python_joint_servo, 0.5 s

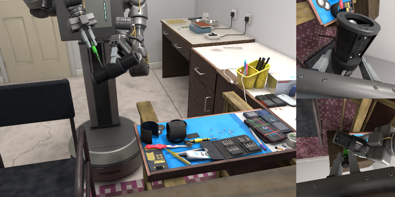R joints 136 7 -123 118 -38 -3 1, 512 1 317, 43 31 -85, -38 91 14, 16. L joints 28 -3 -22 126 12 -104 -110, 571 99 234, 72 -24 -65, 50 -46 73, 69. Torso joints 662. Camera 1620 47 611, -88 15 -46, 18 98 -3
right.servo_j([2.367, 0.120, -2.146, 2.062, -0.655, -0.044, 0.014])
right.gripper.move(0.016)
left.servo_j([0.488, -0.057, -0.389, 2.200, 0.203, -1.812, -1.921])
left.gripper.move(0.069)
torso.move(0.662)

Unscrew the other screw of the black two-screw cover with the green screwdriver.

right.servo_j([2.410, 0.075, -2.205, 2.072, -0.613, -0.063, -1.114])
right.gripper.move(0.000)
left.servo_j([0.486, -0.068, -0.381, 2.205, 0.211, -1.814, -1.936])
left.gripper.move(0.050)
